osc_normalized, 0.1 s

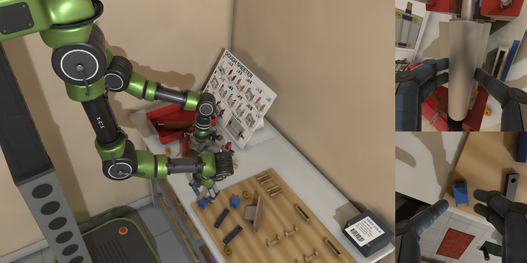R 391 -286 67, 0 0 -100, 42 -91 0, 35, tips 0 -27 145, 12 25 147, -12 25 147. L 541 -97 115, 38 20 -90, -82 -37 -43, 29, tips 0 24 144, 12 -22 146, -12 -22 146. Base. Camera -94 -996 1223, 39 61 -69, 84 -55 0

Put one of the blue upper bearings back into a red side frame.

[0.000, 0.000, 0.000, 0.000, 0.000, 0.000, 0.44, 0.000, 0.000, 0.000, 0.000, 0.000, 0.000, 0.000, 0.000, 0.000, -0.001, 0.000, -0.023, 0.000, 0.000, 0.000, 0.78, 0.000, 0.000, 0.000, 0.000, 0.000, 0.000, 0.000, 0.000, 0.000, 0.000, 0.000, 0.000]
